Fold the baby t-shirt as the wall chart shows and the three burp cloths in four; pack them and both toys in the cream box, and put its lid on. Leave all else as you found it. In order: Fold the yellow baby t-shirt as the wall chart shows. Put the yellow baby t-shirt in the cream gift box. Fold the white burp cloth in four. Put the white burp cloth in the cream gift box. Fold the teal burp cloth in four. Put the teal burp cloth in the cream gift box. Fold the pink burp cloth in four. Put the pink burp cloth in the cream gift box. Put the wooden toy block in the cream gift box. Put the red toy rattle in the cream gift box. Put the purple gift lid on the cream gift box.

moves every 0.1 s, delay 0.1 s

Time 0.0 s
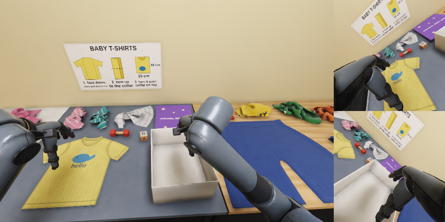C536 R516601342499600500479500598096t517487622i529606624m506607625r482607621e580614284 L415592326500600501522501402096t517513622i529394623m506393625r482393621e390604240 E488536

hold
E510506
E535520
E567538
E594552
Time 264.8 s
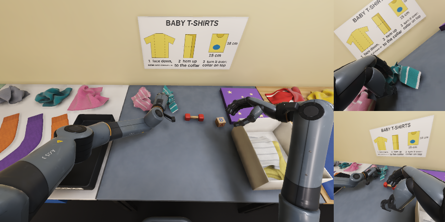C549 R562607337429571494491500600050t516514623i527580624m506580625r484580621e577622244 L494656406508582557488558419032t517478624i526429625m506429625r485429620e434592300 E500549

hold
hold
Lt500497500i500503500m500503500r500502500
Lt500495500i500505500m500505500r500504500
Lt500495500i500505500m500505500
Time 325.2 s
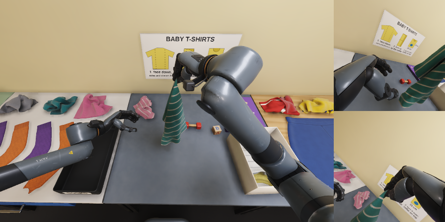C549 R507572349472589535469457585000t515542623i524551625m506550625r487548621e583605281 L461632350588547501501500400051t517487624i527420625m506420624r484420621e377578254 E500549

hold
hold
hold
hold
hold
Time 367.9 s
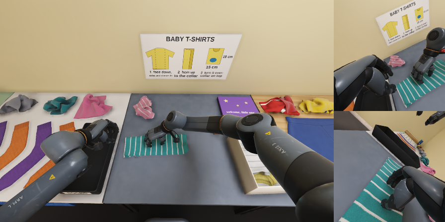C549 R483682347500600500400500493045t516516624i526577624m506577624r485578621e561585305 L441632332526595517500517402025t517474624i525433625m506433625r486433621e386595220 E500549

Rt501499500
hold
Ri500501501
Rm500501501
L500500501
hold
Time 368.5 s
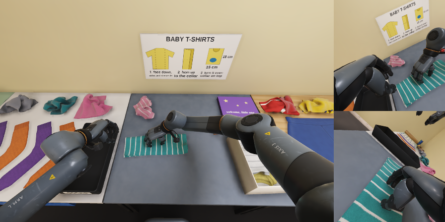C549 R483681348500600500400500493045t517516623i526577625m506578625r485578621e561585305 L441632332526595517500517402025t517474624i525433625m506433625r486433621e386595220 E500549

Rm500501500
Ri500502500
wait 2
R501504499500499500500
R501504499500499501500m500501500
R501504499500500501500t500504500i500498500m500499500r500496500
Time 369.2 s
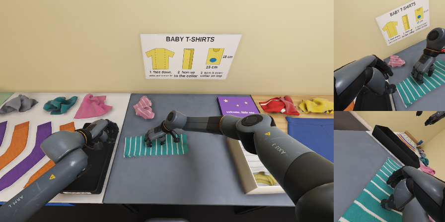C549 R483681348499600500400499492046t517516623i526577625m506578625r485578621e561585305 L441632333526595517500517402025t517474624i525433625m506433625r486433621e386595220 E500549

Rt501514498i499492499m500496499r501494500
Rt502525495i499486497m500493498
Rt502527494i499486497m500492498r500496500
Rt502522494i499487497m500491499r500495500
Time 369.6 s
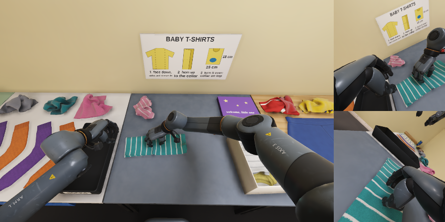C549 R483682348499600500400499492029t517527622i526570624m506574623r485573621e561586304 L441632333526595517500517402025t517474624i525433625m506433625r486433621e386595220 E500549

Rt501508498i499493499r501494500
R501502500t500497502i500498501m500497501r501494500
R501503500t499494503i500500501r500495500
R501504499t499493503i500501501m500499501r500495500
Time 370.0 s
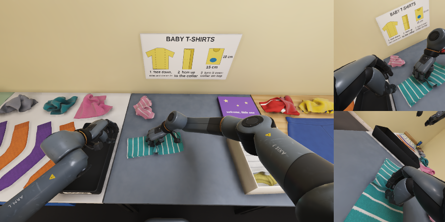C549 R483682347498600500400498492006t518541619i525562622m506566623r486566621e562586304 L442632333526595517500517402025t517474624i525433625m506433625r486433621e386595220 E500549

Rt499494502m500499501r500496500
Rt499494502i500502502
R502505500t499494502r500498500
R502505500t499494502i500503501m500501501r500499500
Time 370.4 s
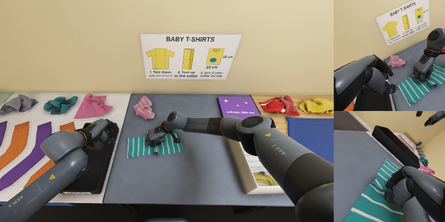C549 R483682348498600500400498492010t518536621i525561623m506564624r486562621e561586304 L441632333526595517500517402025t517474624i525433625m506433625r486433621e386595220 E500549

R502505500t499492502i501506501m500503501r500503500
R502504500t499489502i501509501m500505501r499508499
Rt499488502i501508501m500506501r499509499
Rt500488501i501507501
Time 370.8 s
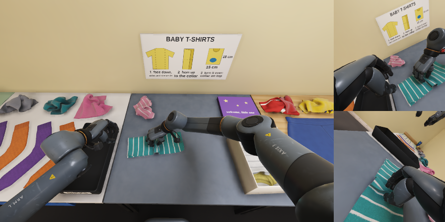C549 R483682348498600500400498492019t517532622i525566624m506567624r486567621e561586304 L441632333526595517500517402025t517474624i525433625m506433625r486433621e386595220 E500549

Rt500489501i500505501m500504500
Rt500489501i500504501
hold
R501504499t500501501i500499500m500499500r500495500
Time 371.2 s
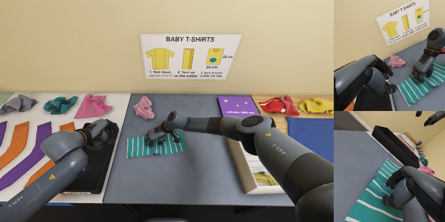C549 R483682348498600500400498492031t517524623i526570625m506572624r485571621e561586304 L441632333526595517500517402025t517474624i525433625m506433625r486433621e386595221 E500549

Rt501516497i499492498m500495499r501494500
Rt502528492i499485496m500492498
Rt503531489i499484495m500491497
Ri499487496m500492498r500497500
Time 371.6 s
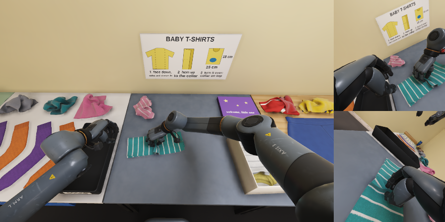C549 R483682347498600500400498492005t518541619i525560622m506565623r486565621e561586304 L441632333526595517500517402025t517474624i525433625m506433625r486433621e386595220 E500549

Rt502513495i499490497r500496500
R502503499t501509496i499492498m500495499r500496500
Rt501505499i499494499m500496500r500496500
R501504500t500501501i500496500m500498501
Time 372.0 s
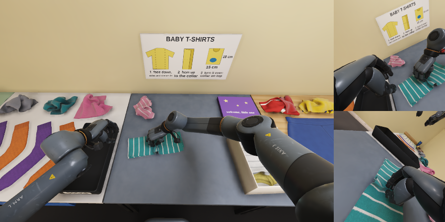C549 R483682348498600500400498492003t518542619i525560623m506563623r486561621e562586304 L441632333526595517500517402025t517474624i525433625m506433625r486433621e386595220 E500549

Rt500498501i500498500r500497500
Rt500499501i500498500m500498500r500497500
Rt500498501i500499500m500499500r500497500
Rt501505499i500495499m500498499
R502504499t502514494i499491497m500495498
Rt503522490i499486495m500493497
Rt503523489i499485494m500493497
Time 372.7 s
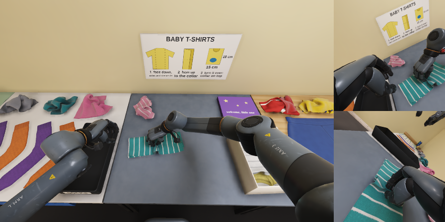C549 R483682348498600500400498492003t518540621i525559623m506561623r486558621e561586304 L441632333526595517500517402025t517474624i525433625m506433625r486433621e386595220 E500549

Rt503523489m500493497
Rt503523489i499484494m500492497r500498500
Rt503524489
Rr500497500
Ri499483494m500491497
Rt504524488r500497499
Rt504525488i499482493
Rm500491496r500497499
hold
Rt504526487
Rm500491496
hold
Re497494504
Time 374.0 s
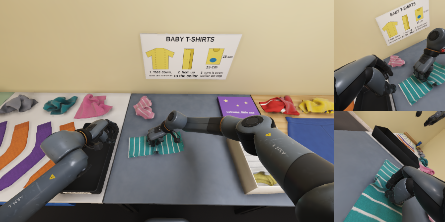C549 R483682348498600500400498492002t517541621i525559624m506559624r487556621e561586304 L441632333526595517500517402025t517474624i525433625m506433625r486433621e386595220 E500549

Re495487507
R501504499500500500500e494486508
Re493487507
Re491488507
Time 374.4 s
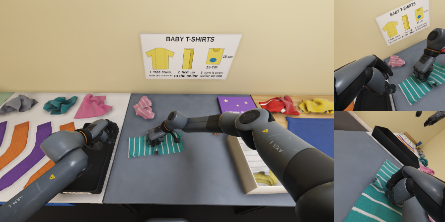C549 R483682348497600500400497492001t517541621i525559624m506559624r487556621e560581307 L441632333526595517500517402025t517474624i525433625m506433625r486433621e386595220 E500549

Re491488506
R501504499e491488505
Re489488505
Re487489505
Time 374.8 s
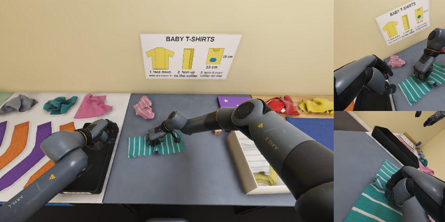C549 R483682348497600500400497493001t517541621i525559624m506559624r487556621e557575309 L441632333526595517500517402025t517474624i525433625m506433625r486433621e386595220 E500549

Re486488504
Re484489504
R501503499e486490503
R501499499e495492502
